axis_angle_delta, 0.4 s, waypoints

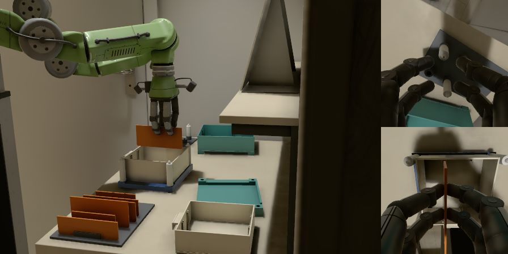R 446 85 135, 0 -2 -100, -4 -100 2, 0, tips 18 -5 146, 18 8 146, -18 7 145, -18 -6 145. L 365 326 88, 0 0 -100, -40 92 0, 27, tips 19 22 146, 18 -21 146, -18 -21 146, -18 21 146. Base. Camera 794 -1053 447, -23 94 -25, 97 23 -2

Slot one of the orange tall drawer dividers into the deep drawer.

right position: 0.0 0.0 -1.1; gripper: 0.0; thumb: 0.0 2.5 -1.6; index: 0.0 -3.6 -2.5; middle: 0.0 -3.5 -2.4; ring: 0.0 3.3 -2.3
left position: 0.0 0.1 0.0; gripper: 2.7; thumb: 0.0 0.0 0.0; index: 0.0 0.0 0.0; middle: 0.0 0.0 0.0; ring: 0.0 0.0 0.0
base: 0.0 0.0 0.0
